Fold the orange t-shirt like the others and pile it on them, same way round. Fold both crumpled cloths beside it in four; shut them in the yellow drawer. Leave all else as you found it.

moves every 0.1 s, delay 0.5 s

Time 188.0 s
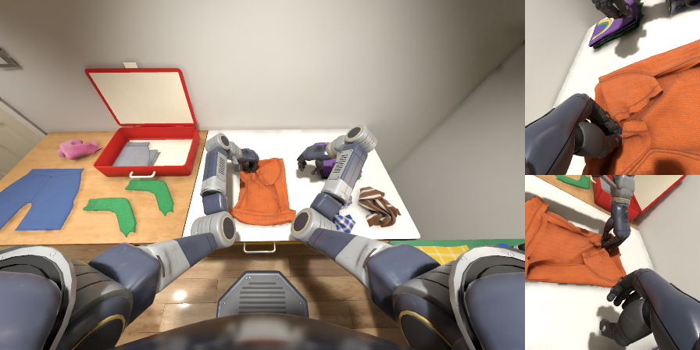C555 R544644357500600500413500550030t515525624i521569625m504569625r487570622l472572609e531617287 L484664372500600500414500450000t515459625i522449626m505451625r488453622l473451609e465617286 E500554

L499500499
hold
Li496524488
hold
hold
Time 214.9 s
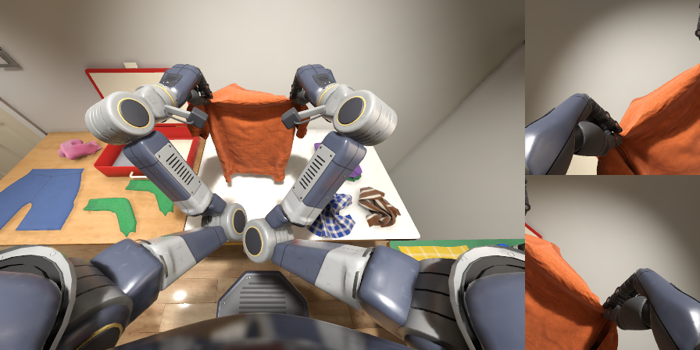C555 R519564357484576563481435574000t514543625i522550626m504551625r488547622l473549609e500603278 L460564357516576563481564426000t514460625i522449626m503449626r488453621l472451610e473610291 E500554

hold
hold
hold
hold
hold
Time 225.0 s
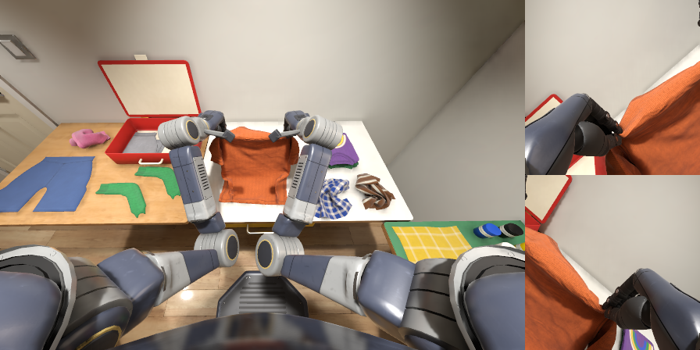C555 R520608369494594534484466593000t514544624i522551626m504552626r488547622l473549609e508615271 L462608369506594534484534408000t514460625i522449626m503449626r488453621l472451610e468623276 E500554

R500499484 L500499484 B514500500
R501500486 L501499485 B513500500
R501500487 L501499486 B513500500
R500499486e501503491 L500499487 B513501500
R500499487e500502492 L500500488 B512501500
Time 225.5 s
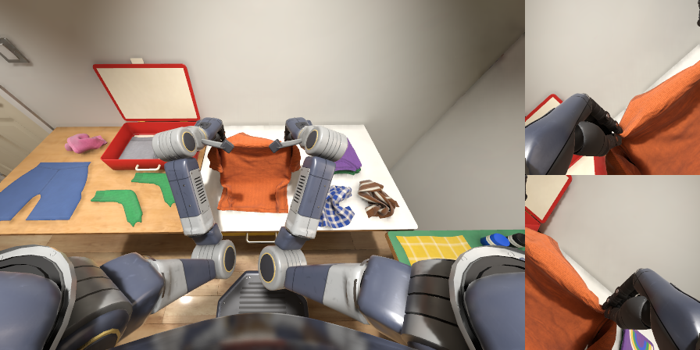C555 R520608361494594533484466593000t514544624i522551626m504552626r488547622l473549609e509618265 L462608361506594534484534408000t514460625i522449626m503449626r488453621l472451610e466626271 E500554

R500500488 L500500488 B511500500
R500500489 L500499488 B510500500
R501499490 L501498490 B509500500
R501499491 L501500491 B508500500
R500499492 L500500492 B507500500
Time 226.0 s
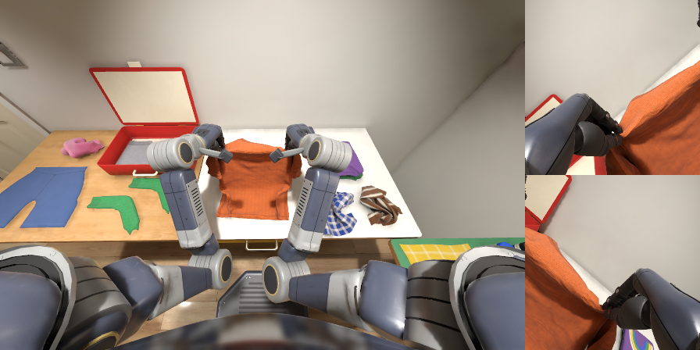C555 R520608353494594534484466593000t514544624i522551626m504552626r488547622l473549609e511621260 L462608353506594534484534408000t514460625i522449626m503449626r488453621l472451610e464628265 E500554

R500500493 L500499493 B506500500
R501500494 L500499494 B505500500
R501499495 L500499495 B504500500
R500499496 L500499496
B501500500
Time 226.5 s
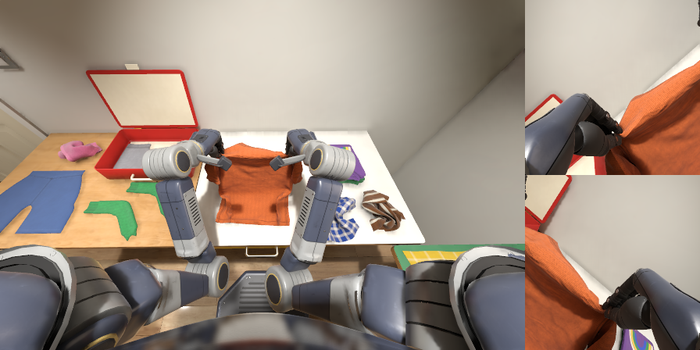C555 R520608348494594533484466593000t514544624i522551626m504552626r488547622l473549609e513623256 L462608348506594534484534408000t514460625i522449626m503449626r488453621l472451610e462630261 E500554

hold
hold
R501500499 L501500499
hold
hold
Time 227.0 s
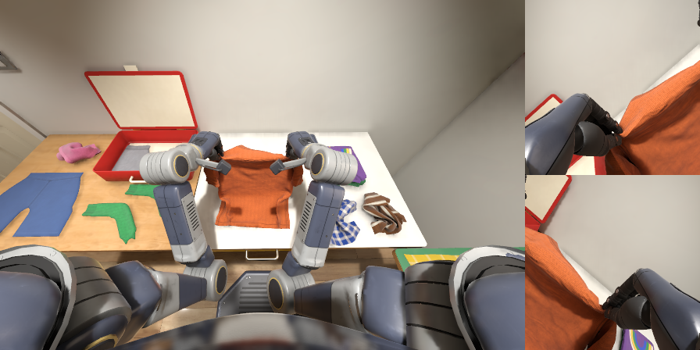C555 R520608345494594533484466593000t514544624i522551626m504552626r488547622l473549609e514624254 L462608345506594534484534407000t514460625i522449626m503449626r488453621l472451610e461631260 E500554

R500499499 L500499499
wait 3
R500506510499500500500 L500506510499500500500
R500513521497501499500 L499513521497499501500
R500516525496501499500 L499516525496499501500
R499515525497501500500 L499515525497499500500
R499515523497501500500 L499514523497499500500
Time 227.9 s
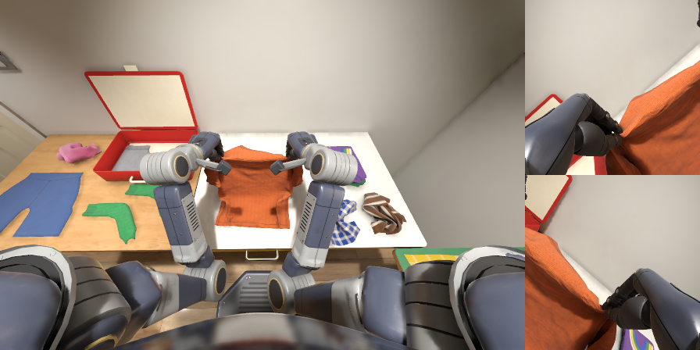C555 R520608345494594533484466593000t514544624i522551626m504552626r488547622l473549609e514624254 L462608345506594534484534407000t514460625i522449626m503449626r488453621l472451610e461631260 E500554

R500514522497501499500 L499514522497499501500
R501514522497501499500 L500515522497499501500
R500515523497501499500e494491515 L500515523497499501500
R500515522497501499500 L500514523497499501500
R500515521497501499500 L499515522497499501500
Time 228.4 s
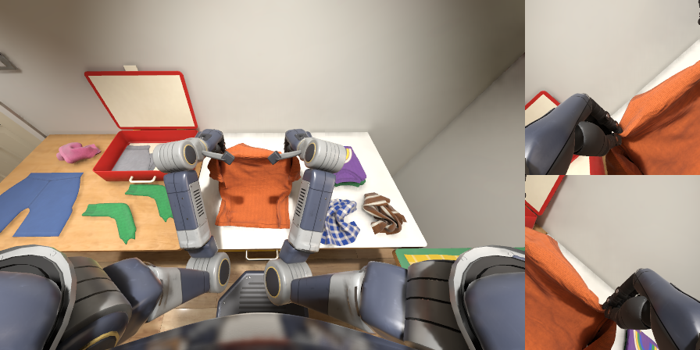C555 R520615355495596528485471595000t514544624i522551626m504552626r488547622l473549609e512622260 L461615355505596529485529406000t514460625i522449626m503449626r488453621l472451610e463629264 E500554

R500515521497501500500 L499515521497499501500
R500514522497501500500 L500514521497499500500
R501514522497501499500 L500514522497499500500
R501515522497501499500 L501514522497499501500
R500515521497501500500 L501514521497499501500
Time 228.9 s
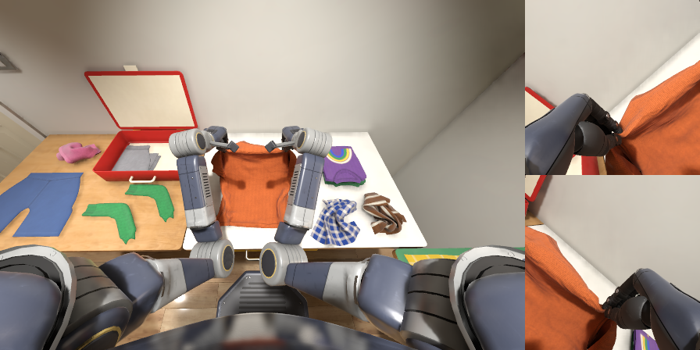C555 R520623368497598522486478597000t514544624i522551626m504552626r488547622l473549609e510618268 L461623368504597522486523404000t514460625i522449626m503449626r488453621l472451610e465625272 E500554

R500514521497501500500 L500515521497499501500
R500514520497501500500 L500515520497499500500e503487517
R501515519497501499500 L500514519497499500500
R501515517497501499500 L501514517497499501500
R500515515497501500500 L500515515497499501500
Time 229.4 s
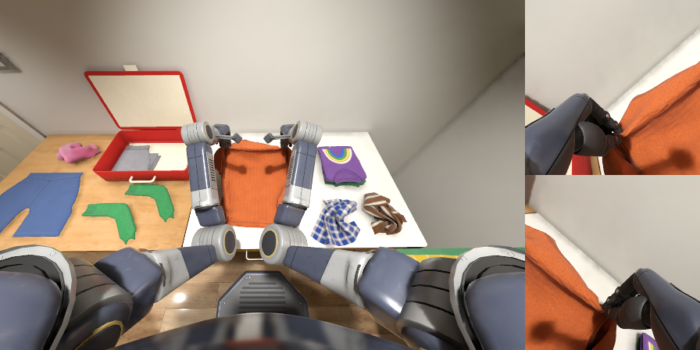C555 R520632380498599515487485598000t514544624i522551626m504552626r488547622l473549609e510613277 L461632381502599516487516402000t514460625i522449626m503449626r488453621l472451610e466621280 E500554

R500515513496501500500 L500515514496499500500
R500515512495501499500 L500515513495499501500
R500516512495501499500 L501516511495499501500
R501516511496501500500 L500516510495499501500
R501516509496501500500 L500516509495499500500
